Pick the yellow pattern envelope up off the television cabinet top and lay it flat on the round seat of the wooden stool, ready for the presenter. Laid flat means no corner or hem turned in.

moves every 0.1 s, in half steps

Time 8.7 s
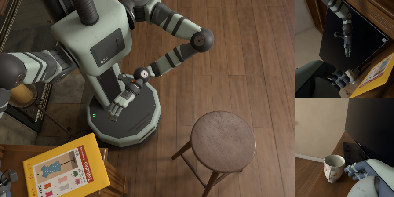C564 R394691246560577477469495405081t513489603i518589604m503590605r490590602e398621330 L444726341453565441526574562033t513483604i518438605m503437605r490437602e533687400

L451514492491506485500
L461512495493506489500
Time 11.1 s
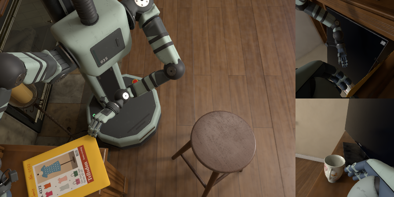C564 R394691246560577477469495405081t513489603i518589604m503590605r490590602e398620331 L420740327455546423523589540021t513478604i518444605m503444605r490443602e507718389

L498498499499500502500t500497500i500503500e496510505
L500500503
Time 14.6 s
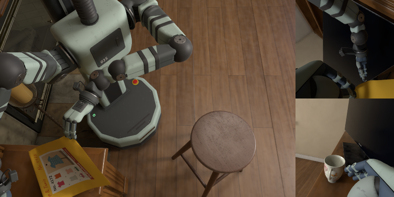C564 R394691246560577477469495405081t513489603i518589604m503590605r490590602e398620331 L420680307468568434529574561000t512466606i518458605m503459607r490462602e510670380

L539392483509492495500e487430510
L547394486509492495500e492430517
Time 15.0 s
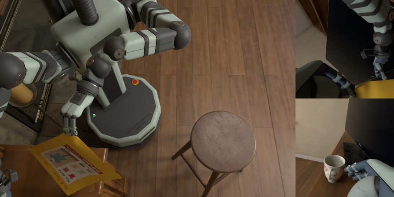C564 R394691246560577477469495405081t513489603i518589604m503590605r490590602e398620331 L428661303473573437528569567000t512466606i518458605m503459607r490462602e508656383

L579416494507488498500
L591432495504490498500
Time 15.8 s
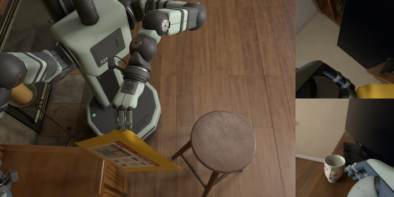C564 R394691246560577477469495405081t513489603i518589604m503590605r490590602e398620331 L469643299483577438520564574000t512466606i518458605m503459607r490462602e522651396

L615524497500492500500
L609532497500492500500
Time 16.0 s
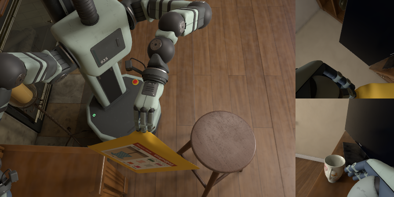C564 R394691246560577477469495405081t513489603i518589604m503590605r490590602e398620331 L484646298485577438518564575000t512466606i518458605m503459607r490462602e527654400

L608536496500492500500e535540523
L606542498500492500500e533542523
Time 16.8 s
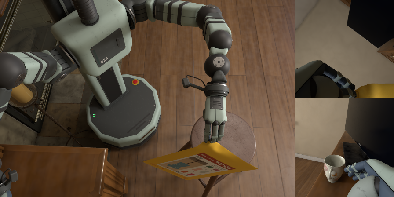C564 R394691246560577477469495405081t513489603i518589604m503590605r490590602e398620331 L528666297493577436508564576000t512466606i518458605m503459607r490462602e539669410

L597562506500486500500
L592562506499486502500
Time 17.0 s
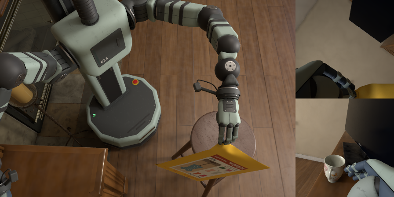C564 R394691246560577477469495405081t513489603i518589604m503590605r490590602e398620331 L539673297497577436504564577000t512466606i518458605m503459607r490462602e540673412

L586562507500486500500
L581558508500486500500e505534507
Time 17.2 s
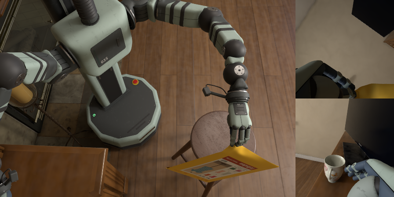C564 R394691246560577477469495405081t513489603i518589604m503590605r490590602e398620331 L546678297499577436501564577000t512466606i518458605m503459607r490462602e541676414

L572552509498486499500e503534502
L565548508498488499500
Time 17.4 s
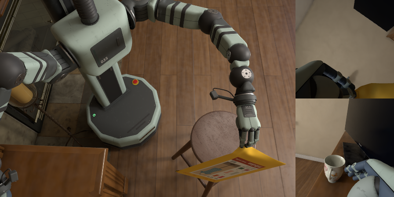C564 R394691246560577477469495405081t513489603i518589604m503590605r490590602e398620330 L556686298503577436496564577000t512466606i518458605m503459607r490462602e542679414

L557544509500490500500
L546536506500490500500
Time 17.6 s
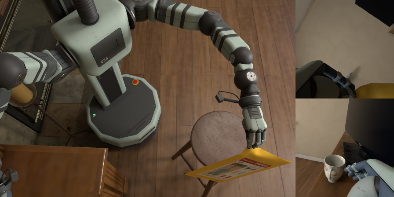C564 R394691246560577477469495405081t513489603i518589604m503590605r490590602e398620330 L562690298505577436494564576000t512466606i518458605m503459607r490462602e542681414

L538528507497492500500
L521516506
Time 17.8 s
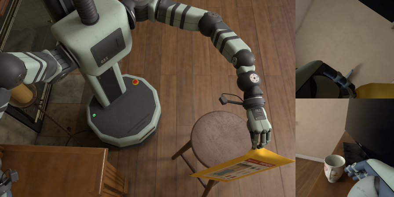C564 R394691246560577477469495405081t513489603i518589604m503590605r490590602e398620330 L567694299507576436491565576000t512466606i518458605m503459607r490462602e542683415

L508506503500498500500
L499498502
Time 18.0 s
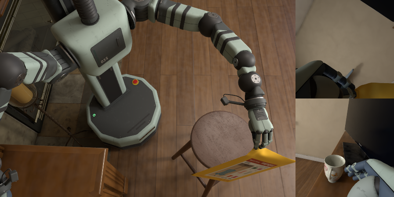C564 R394691246560577477469495405081t513489603i518589604m503590605r490590602e398620330 L568695299508576436491565576000t512466606i518458605m503459607r490462602e542683415

hold
hold
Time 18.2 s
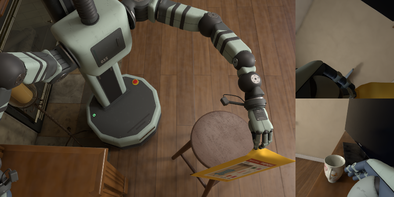C564 R394691246560577477469495405081t513489603i518589604m503590605r490590602e398620330 L568695299508576436491565576000t512466606i518458605m503459607r490462602e542683415

hold
hold
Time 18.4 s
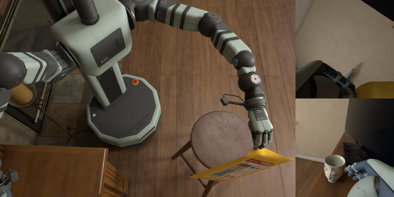C564 R394691246560577477469495405081t513489603i518589604m503590605r490590602e398620330 L568695299508576436491565576000t512466606i518458605m503459607r490462602e542683415

L498496503
hold
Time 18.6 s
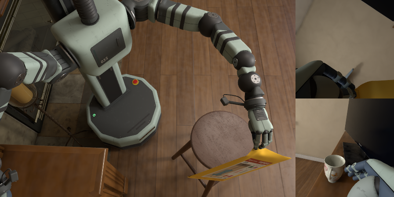C564 R394691246560577477469495405081t513489603i518589604m503590605r490590602e398620330 L568695299508576436491565576000t512466606i518458605m503459607r490462602e542683415

hold
hold
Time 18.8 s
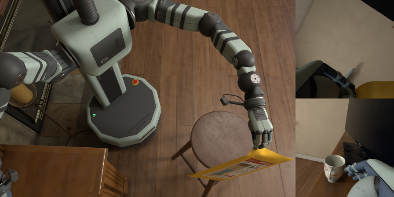C564 R394691246560577477469495405081t513489603i518589604m503590605r490590602e398620330 L568694299508576436491565576000t512466606i518458605m503459607r490462602e542683415

hold
hold
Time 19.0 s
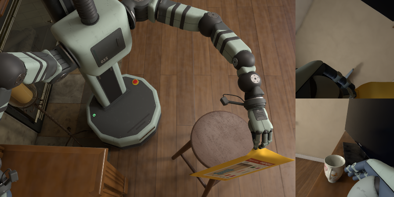C564 R394691246560577477469495405081t513489603i518589604m503590605r490590602e398620330 L568694299508576436491565576000t512466606i518458605m503459607r490462602e542683415

hold
hold
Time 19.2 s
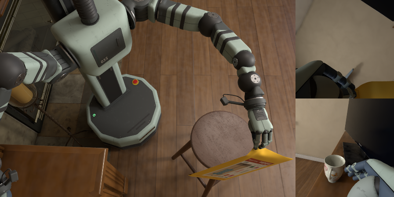C564 R394691246560577477469495405081t513489603i518589604m503590605r490590602e398620330 L568694299508576436491565576000t512466606i518458605m503459607r490462602e542683415

hold
hold
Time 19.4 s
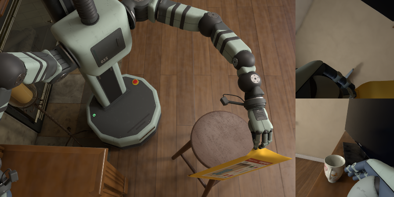C564 R394691246560577477469495405081t513489603i518589604m503590605r490590602e398620330 L568694299508576436491565576000t512466606i518458605m503459607r490462602e542683415

L499528512
L498558519497500500500
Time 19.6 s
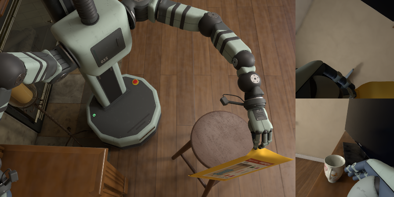C564 R394691246560577477469495405081t513489603i518589604m503590605r490590602e398620330 L567696299508576436491565576000t512466606i518458605m503459607r490462602e542684415

L499584530496500499500
L498588542493502499500e506568543
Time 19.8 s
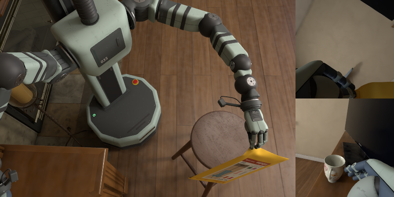C564 R394691246560577477469495405081t513489603i518589604m503590605r490590602e398620330 L567705302508576435491566575000t512466606i518458605m503459607r490462602e543689419

L495590557493502499500
L497582569493502499500
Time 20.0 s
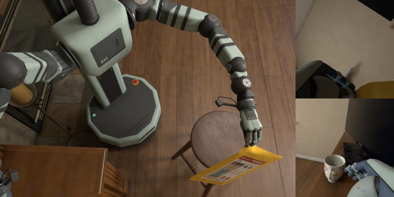C564 R394691246560577477469495405081t513489603i518589604m503590605r490590602e398620330 L567714307508574433492567574000t512466606i518458605m503459607r490462602e544697426

L495574577490502500500
L493568583490502500500
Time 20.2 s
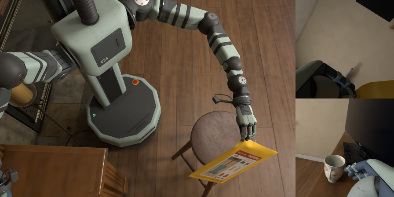C564 R394691246560577477469495405081t513489603i518589604m503590605r490590602e398620331 L566722315507572431492570571000t512466606i518458605m503459607r490462602e544701434

L492568588490500500500
L492566588490502500500
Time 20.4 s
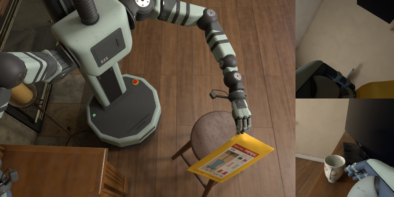C564 R394691246560577477469495405081t513489603i518589604m503590605r490590602e398620331 L566727322507570429493571570000t512466606i518458605m503459607r490462602e544705443

L492566588490502500500e483534570
L493566586488502499500
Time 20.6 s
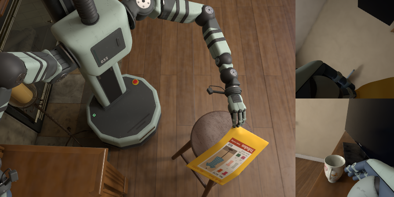C564 R394691246560577477469495405081t513489603i518589604m503590605r490590602e398620330 L565736333507567426493574567000t512466606i518458605m503459606r490462602e542708451

L491568585488500499500
L493570583488500499500
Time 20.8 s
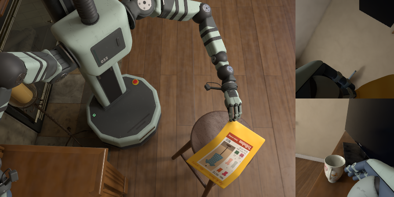C564 R394691246560577477469495405081t513489603i518589604m503590605r490590602e398620330 L564743342507564423494577563000t512466606i518458605m503459606r490462602e540711458

L492572581488502499500
L494574579488502499500
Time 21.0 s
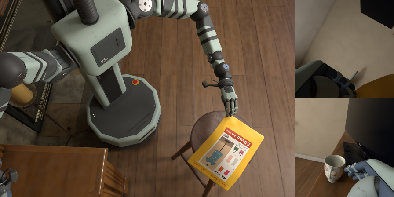C564 R394691246560577477469495405081t513489603i518589604m503590605r490590602e398620330 L564750350507560421494580560000t512466606i518458605m503459606r490462602e538713462

L493578576487500500500
L493582573487500500500
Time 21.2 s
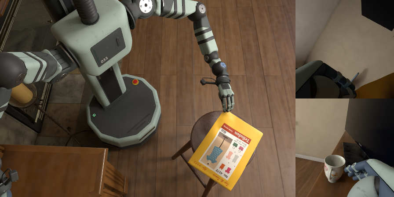C564 R394691246560577477469495405081t513489603i518589604m503590605r490590602e398620330 L563758358507557418495582557000t512466606i518458605m503459606r490462602e535716465

L495582565487500500500e460562499
L497578556487498497500
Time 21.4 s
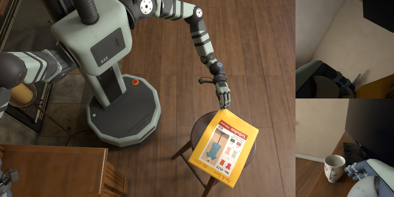C564 R394691246560577477469495405081t513489603i518589604m503590605r490590602e398620330 L563767365507553416495585553000t512466606i518458605m503459606r490462602e531722465

L494576546488498499500
L496570538491498498500
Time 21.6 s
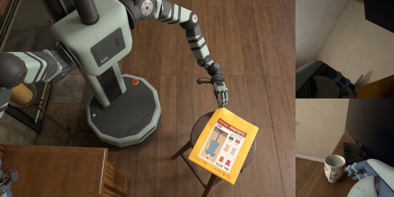C564 R394691246560577477469495405081t513489603i518589604m503590605r490590602e398620330 L562775370508549413495587549000t512466606i518458605m503459606r490462602e527730463

L498562529493498499500
L496554525493498499500
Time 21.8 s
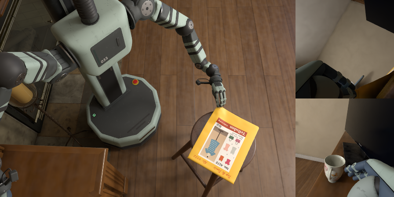C564 R394691246560577477469495405081t513489603i518589604m503590605r490590602e398620330 L562780373509548412495588547000t512466606i518458605m503459606r490462602e522736459

L497546520493498499500
L498536516
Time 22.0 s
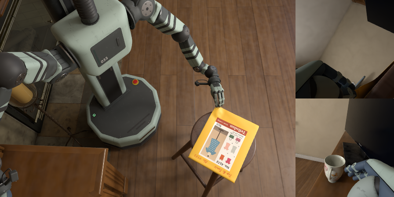C564 R394691246560577477469495405081t513489603i518589604m503590605r490590602e398620330 L562786376509545411495590544000t513466606i518458605m503459606r490462602e517741453

L498522509
L499506504500498500500
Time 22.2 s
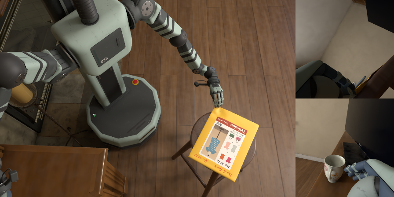C564 R394691246560577477469495405081t513489603i518589604m503590605r490590602e398620330 L561789377510544411495590544000t513466606i518458605m503459607r490462602e515743449

hold
hold
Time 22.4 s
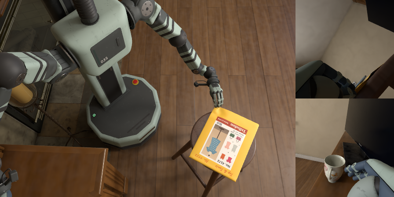C564 R394691246560577477469495405081t513489603i518589604m503590605r490590602e398620330 L561789377510544411495590544000t513466606i518458605m503459606r490462602e515743450

hold
hold
L501500498
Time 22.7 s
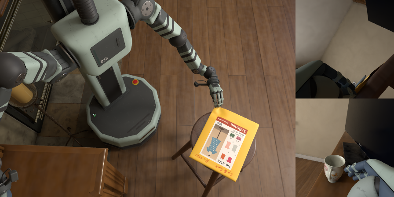C564 R394691246560577477469495405081t513489603i518589604m503590605r490590602e398620330 L561789377510544411495590544000t513466606i518458605m503459606r490462602e515743450

hold
hold
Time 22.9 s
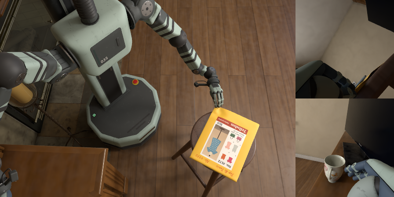C564 R394691246560577477469495405081t513489603i518589604m503590605r490590602e398620330 L561789377510544411495590544000t513466606i518458605m503459606r490462602e515743449

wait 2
Lt501493497i499502499m501501498r500496500
Lt500502498i500495500m501493499r499489500
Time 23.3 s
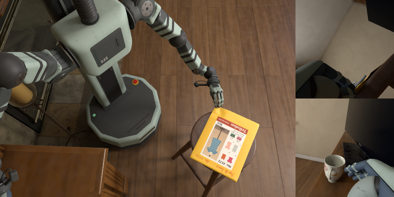C564 R394691246560577477469495405081t513489603i518589604m503590605r490590602e398620330 L561789377510544411495590544000t512466606i518458605m503459606r490461602e515743449

Lt500508499i500489500m501488500r500488500
Lt500509499i500488500m500488499
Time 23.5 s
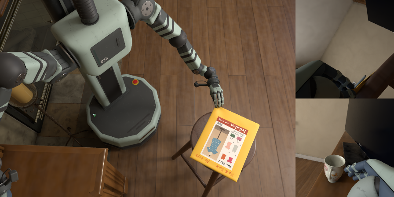C564 R394691246560577477469495405081t513489603i518589604m503590605r490590602e398620330 L561789377510544411495590544000t512467605i518456605m503456605r489456602e515743449

Lm500492500r500492500
Li500497500r500495500
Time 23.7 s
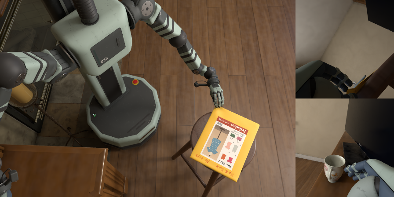C564 R394691246560577477469495405081t513489603i518589604m503590605r490590602e398620330 L562789377510544411495590544015t512474604i518447605m503447605r489449602e515743449

Lt500501500m500499500
L499498504t500502500i500499500m500499500r500497500
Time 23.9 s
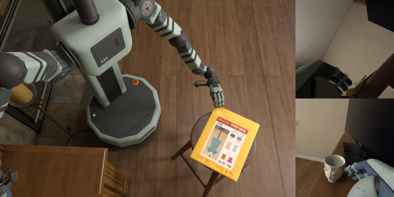C564 R394691246560577477469495405081t513489603i518589604m503590605r490590602e398620330 L562789376510544411495590544017t512475604i518446605m503446605r489446602e515743449

L498500516t500505500i500495500m500495500r500495500
L495500532503500500500t500508500i500492500m500492500r500492500
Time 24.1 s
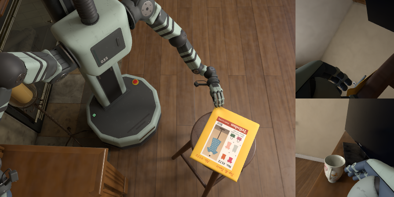C564 R394691246560577477469495405081t513489603i518589604m503590605r490590602e398620330 L561789378510544411495590544019t512477604i518445605m503445605r489444602e515743450

L494496546507500501500t500510500i500489500m500489500r500490500
L493488558512500501500t500511500i500489500m500489500r500489500
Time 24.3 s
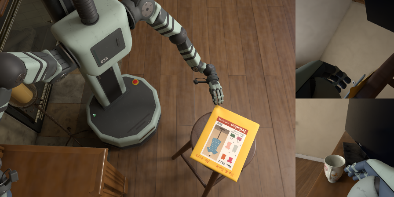C564 R394691246560577477469495405081t513489603i518589604m503590605r490590602e398620330 L561789382510546412495589546031t512482604i518439605m503438605r489438602e515741455

L494476556513500500500t500509500i500492500m500492500r500492500
L493466551514500501500r500495500
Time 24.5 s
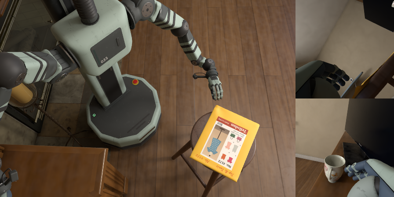C564 R394691246560577477469495405081t513489603i518589604m503590605r490590602e398620330 L560788387510550414494587549041t512487604i518434605m503433605r489433602e518737464

L494460543516500502500i500498500
L494460536514502501500e532426566
